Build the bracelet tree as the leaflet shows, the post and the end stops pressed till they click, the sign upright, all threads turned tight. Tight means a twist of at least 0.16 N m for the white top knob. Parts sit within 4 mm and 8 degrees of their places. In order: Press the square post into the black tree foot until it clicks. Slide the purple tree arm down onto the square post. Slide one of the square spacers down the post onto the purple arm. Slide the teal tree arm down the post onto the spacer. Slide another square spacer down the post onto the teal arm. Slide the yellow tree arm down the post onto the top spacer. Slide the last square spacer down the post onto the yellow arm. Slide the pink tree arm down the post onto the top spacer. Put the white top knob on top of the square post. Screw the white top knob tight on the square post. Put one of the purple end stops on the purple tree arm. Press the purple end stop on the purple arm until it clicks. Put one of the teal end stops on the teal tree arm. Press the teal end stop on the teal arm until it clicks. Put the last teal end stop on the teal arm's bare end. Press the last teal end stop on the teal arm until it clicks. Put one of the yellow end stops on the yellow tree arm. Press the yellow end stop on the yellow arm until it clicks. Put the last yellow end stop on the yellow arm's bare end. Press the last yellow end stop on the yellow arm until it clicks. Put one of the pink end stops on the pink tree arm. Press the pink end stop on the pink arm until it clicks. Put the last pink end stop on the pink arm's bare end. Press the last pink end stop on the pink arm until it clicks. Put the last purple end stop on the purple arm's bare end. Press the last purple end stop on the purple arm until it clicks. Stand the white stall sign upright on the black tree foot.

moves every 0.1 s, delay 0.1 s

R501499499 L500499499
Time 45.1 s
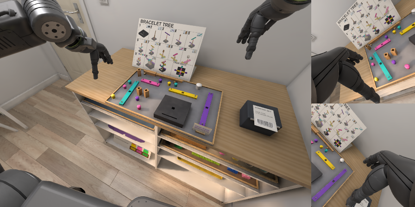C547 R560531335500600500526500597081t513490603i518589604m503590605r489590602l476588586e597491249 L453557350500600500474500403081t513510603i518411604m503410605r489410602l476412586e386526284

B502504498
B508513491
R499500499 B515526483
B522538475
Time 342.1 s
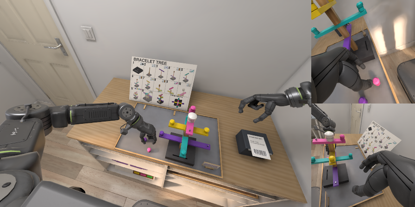C547 R586588321459587472443500582041t512512604i520566605m506566605r492534555l482533550e625540242 L492642319499596473400500503018t513482604i513439605m505463562r492466555l482467550e406575304

L500504501
hold
hold
hold
hold
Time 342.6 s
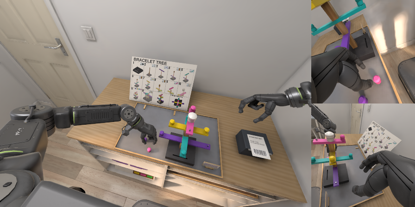C547 R586588321459587472443500582041t512512604i520566605m506566605r492534555l482533550e625540242 L492644320499597474400500503018t513482604i513439605m505463562r492466555l482467550e407576304

hold
hold
L500499499
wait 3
L499503498
L498508497500501500500
L498516494
L497522493
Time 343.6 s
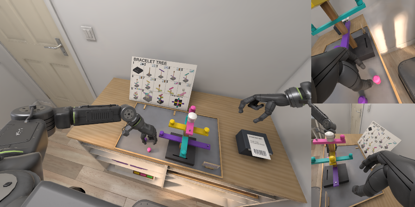C547 R586588321459587472443500582041t512512604i520566605m506566605r492534555l482533550e625540242 L492645320499597474400500504018t513482604i513439605m505463562r492466555l482467550e407576304

L498524492
L498523493
L499518494
L499512495
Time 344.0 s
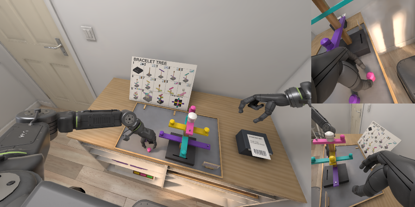C547 R586588321459587472443500582041t512512604i520566605m506566605r492534555l482533550e625540242 L492653317499597474400500504018t513482604i513439605m505463562r492466555l482467550e409580303

L499506497
hold
hold
Lt500497500i500503500
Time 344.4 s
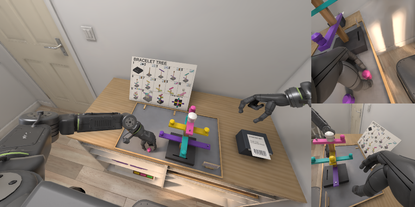C547 R586588321459587472443500582041t512512604i520566605m506566605r492534555l482533550e625540242 L491655317499597474400500504018t513482604i513439605m505463562r492466555l482467550e409581302

Lt500495500i500505500
Lt500495500i500505500
Lt500496500i500505500
Lt500496500i500505500
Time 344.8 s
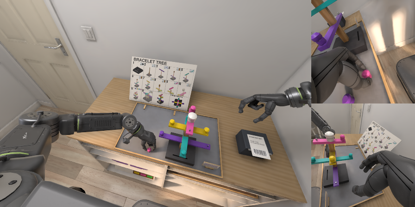C547 R586588321459587472443500582041t512512604i520566605m506566605r492534555l482533550e625540242 L491655317499597474400500504011t513477604i513444605m505463562r492466555l482467550e409581302

Lt500496500i500506500
Lt500499500i500502500
Lt500495498i501506498m500500499l500500499
Lt501490497i502510496m500500497r500500498l501500498
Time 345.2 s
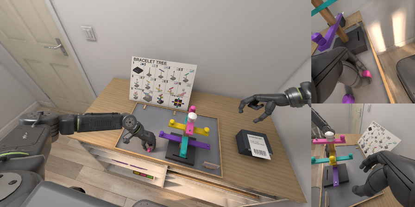C547 R586588321459587472443500582041t512512604i520566605m506566605r492534555l482533550e625540242 L491655317499597474400500504009t513476605i513446606m505463562r492466555l482467550e409581302

Lt501489497i502510497
Lt501489497m500500497r500500497l501500498
Li501510497m500500497l501500498
Lr500500498
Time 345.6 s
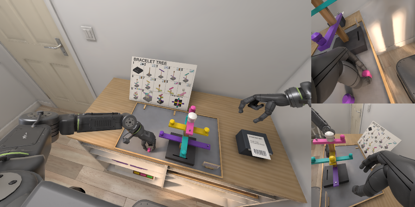C547 R586588321459587472443500582041t512512604i520566605m506566605r492534555l482533550e625540242 L491655317499597474400500504007t513475604i513447605m505463559r492466553l483467548e409581302

Lm500500497r500500498l500500498
hold
Lm500500498r500500498l500500498
Lm500500498r500500498
L500497500
L500491500m500500498r499499498l500499499
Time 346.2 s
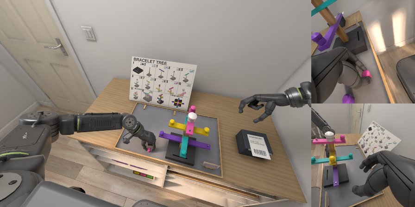C547 R586588321459587472443500582041t512512604i520566605m506566605r492534555l482533550e625540242 L491655317499597474400500504007t513475604i513447605m505463555r492466550l483467545e409581302

L500480499499499500500
L500467499499497500500e491482503
L500454498498495499500
L501444497497492499500r500499499l500499499
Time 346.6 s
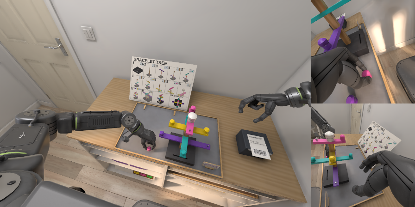C547 R586588321459587472443500582041t512512604i520566605m506566605r492534555l482533550e625540242 L492648317499596473400500502007t513475604i513447605m505463553r491466548l482466544e406576303

L503440495495491499500
L506438493495491499500
L509438491495492499500
L513438489495495499500
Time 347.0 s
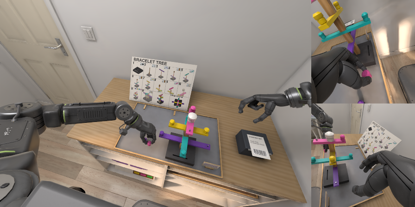C547 R586588321459587472443500582041t512512604i520566605m506566605r492534555l482533550e625540242 L493629315503595470400501492007t513475604i513447605m505463553r492465547l482465543e401569302

L518440487e505479511
L522442485497501500500
L526444483499504500500
L530446482500507499500
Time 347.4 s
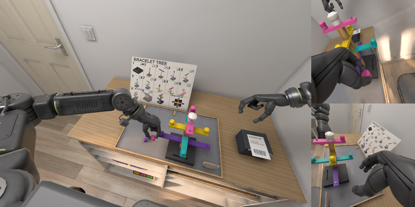C547 R586588321459587472443500582041t512512604i520566605m506566605r492534555l482533550e625540242 L499609311504594466401501490007t513475604i513447605m505463553r492465547l482465543e403562306

L534449483501510499500
L539451485502513499500
L544455488503516500500
L548460493504519500500e562482530
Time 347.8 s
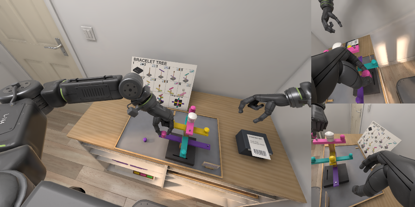C547 R586588321459587472443500582041t512512604i520566605m506566605r492534555l482533550e625540242 L509594307502594467400502499007t513475604i513447605m505463553r492465547l482465543e411559313

L548468497505519500500
L544477500505517500500
L534489502504513499500
L521501504503508499500
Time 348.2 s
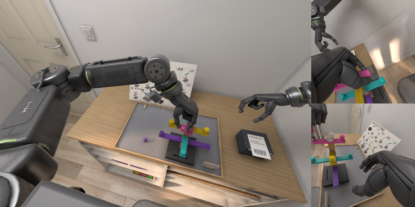C547 R586588321459587472443500582041t512512604i520566605m506566605r492534555l482533550e625539242 L526581306494596473403500522007t513475604i513447605m505463553r492465547l482465543e435552322

L509507504502504499500
L502506503
hold
L499501500
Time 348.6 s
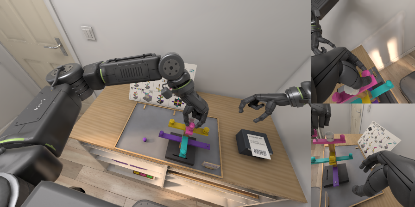C547 R586588321459587472443500582041t512512604i520566605m506566605r492534555l482533550e625539242 L530583307493597475404500528007t513475604i513447605m505463553r492465547l482465543e438553323

hold
hold
hold
hold
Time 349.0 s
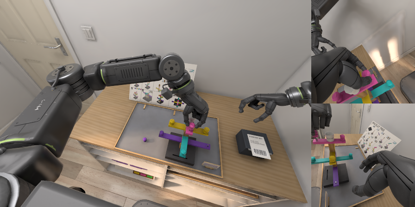C547 R586588321459587472443500582041t512512604i520566605m506566605r492534555l482533550e625539242 L530583307493597475404500528007t513475604i513447605m505463553r492465547l482465543e438553323

L498499499
hold
L498499499
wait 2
L498500499
L498501499501500500500
L498503499502500499500
L498505499503500499500
L498506498
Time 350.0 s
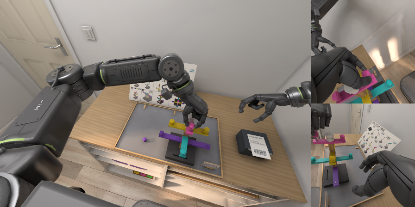C547 R586588321459587472443500582041t512512604i520566605m506566605r492534555l482533550e625539242 L530584307494597476404500528007t513475604i513447605m505463553r492465547l482465543e437554323

L498507498
L499506499
L499505499
L499503500
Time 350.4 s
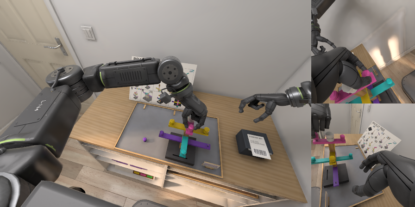C547 R586588321459587472443500582041t512512604i520566605m506566605r492534555l482533550e625539242 L530586307494597478404500528007t513475604i513447605m505463553r492465547l482465543e437554323

L498502499
hold
hold
hold
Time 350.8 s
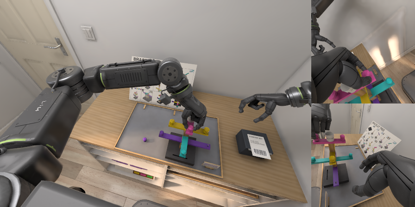C547 R586588321459587472443500582041t512512604i520566605m506566605r492534555l482533550e625539242 L530587307494597478404500528007t513475604i513447605m505463553r492465547l482465543e437555322

Lt500491498i501509498r500499500
L499499499t500496499i500504499
L499498499t500501500i500499500r500501500
L499496500r500501500
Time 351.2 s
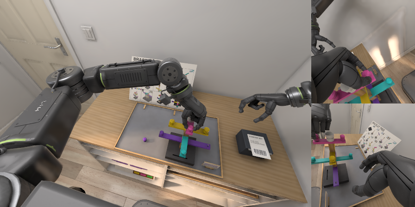C547 R586588321459587472443500582041t512512604i520566605m506566605r492534555l482533550e625539242 L530587307494597478404500528008t513475604i513447606m505463553r492464547l482465543e437555322

L499494500t500502500i500499500
L499493500t500502500i500498500
L499493499t500498500i500503500m500501507r500501506l500502505
L499493499t500495500i501506500m500501509r500501508l501502507
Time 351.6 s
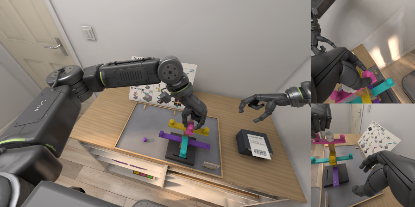C547 R586588321459587472443500582041t512512604i520566605m506566605r492534555l482533550e625539242 L530585307494597478404500528011t513477604i513445606m505463553r492465547l482466543e437554323

L499493499m500500508
L499494500t500496500i501507500
Lt500496500i500506500
L499498499t500496500i501507499
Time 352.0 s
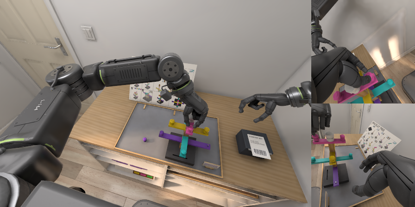C547 R586588321459587472443500582041t512512604i520566605m506566605r492534555l482533550e625539242 L530583308494597478404500528001t513472604i514453606m505463562r492466555l482467550e438553323

Lt500496500
L498501499t500496500
L498503499t500496500i500501500
L498505499t500495500
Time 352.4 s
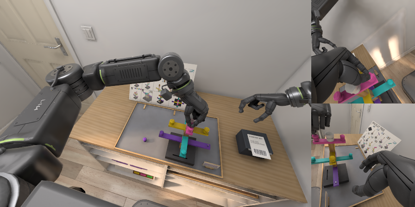C547 R586588321459587472443500582041t512512604i520566605m506566605r492534555l482533550e625539242 L530583308494597478404500528000t513468605i514457605m505463562r492466555l482467550e438553323

L499506499t500496499i500503499
L499506499t500494498i501507498m500500498r500500499l500499499
L499507499t501491497i502510497m500500497r500500498l500500498
L498509499
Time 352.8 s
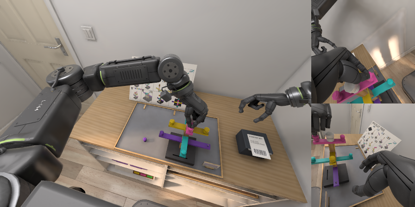C547 R586588321459587472443500582041t512512604i520566605m506566605r492534555l482533550e625540242 L530585308494597478404501527000t513466605i514457606m505463561r492466554l482467549e438554323

L499500500m500500497r500500498l500500498
Lt500491497r500500498l500500498
hold
Lm500500498r500499498l500499498
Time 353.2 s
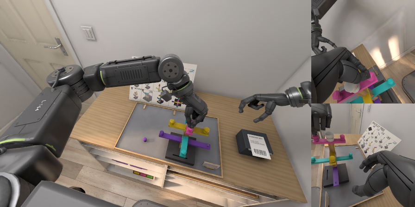C547 R586588321459587472443500582041t512512604i520566605m506566605r492534555l482533550e625540242 L530584308494597478404500528000t514466605i516458605m505463558r492466552l482467547e438554323

L498500498t499495499i499503499m500500499l500499499
Lt499494499m500500501r500500501l500500501
Lt500492498i500505498m500500502
L499498499t501490497i501509497m500500501r500500501
L499494498i502510496m500500499r500499499l501499499
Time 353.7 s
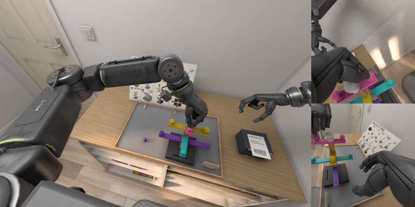C547 R586588321459587472443500582041t512512604i520566605m506566605r492534555l482533550e625539242 L530584308494597478404500528000t513466605i514457605m505463558r492466552l482467547e438554323

L496487503499498500500m500500498r500499498
L491481511498495500500t501492497i501507497m500500499r500500499
L482485524496489500500t501496498i500503499m500500501
L473495537493483499500t501506500i499493501m500500503r500501502l500501502
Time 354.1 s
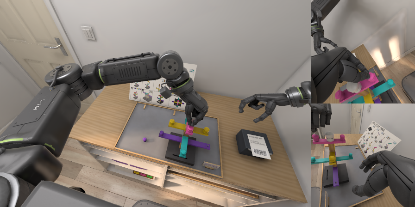C547 R586588321459587472443500582041t512512604i520566605m506566605r492534555l482533550e625539242 L529581309494597477403500526000t512465605i515457605m505463557r492465551l482466546e437553323

L465505547491478499500t500515500i498484501m500500505r500501504l500502503
L460512554489474499500t500516500i498482500
L458515558489472499500i499488499e463509486
L457516559488471499500r500500501l500500501e467507486
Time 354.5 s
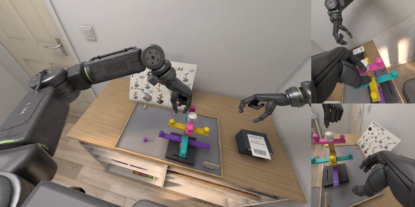C547 R586588321459587472443500582041t512512604i520566605m506566605r492534555l482533550e625539242 L518582325503594466400503499014t513479605i513442606m505463562r492466554l482468549e423556318

L458515557489472500500e474505488
L460514554490474500500e479506489
L468511544492479500500l500499501e486505492
L476508532494484500500e491501495
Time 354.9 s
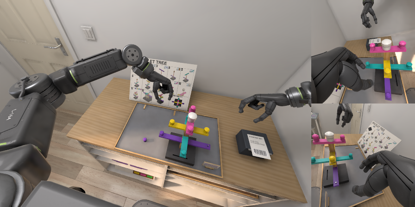C547 R586588321459587472443500582041t512512604i520566605m506566605r492534555l482533550e625540242 L505587344516589457405501468018t513482605i513439605m505463562r492466555l482468549e414558314

L486504519496490500500e496499498
L493502509e499501499
Le501502500
hold
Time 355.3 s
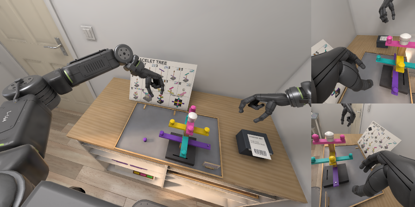C547 R586588320459587472443500582041t512512604i520566605m506566605r492534555l482533550e625539242 L501588350521586454409500457019t513482605i513439605m505463562r492466555l482467550e413557314

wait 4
L500499498
hold
hold
L500500499
hold
hold
hold
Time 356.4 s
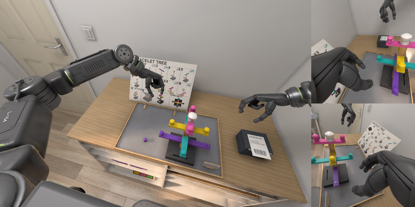C547 R586588321459587472443500582041t512512604i520566605m506566605r492534555l482533550e625540242 L501588350521587455410500457019t513482605i513439605m505463562r492466555l482467550e413558314

B494503500
B482509499
B468516499
L494496494501500499500 B458520499
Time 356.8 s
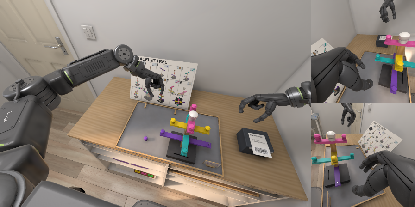C548 R585589320459587471443500582041t512512604i520566605m506566605r492534555l482533550e624539241 L501589349521586454410499457019t513482605i513439605m505463562r492466555l482467550e412557313

B455521499
B461519499
B474513499
hold
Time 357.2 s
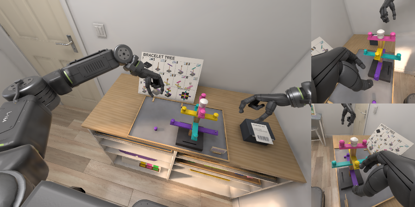C547 R586587322460587473443499582041t512512604i520566605m506566605r492534555l482533550e627540245 L502588351522587455410501457019t513482605i513439605m505463562r492466555l482467550e416558317

hold
hold
hold
hold
